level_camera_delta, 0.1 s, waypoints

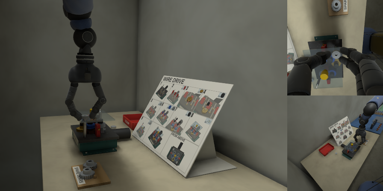R -200 188 824, 0 100 0, -96 0 -27, 23, tips 0 -24 177, 15 22 178, -15 23 178. Camera 323, 0 14 99, 100 -3 0

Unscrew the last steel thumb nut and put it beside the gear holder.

R500499499500549500499t500502500i500500500m500499500
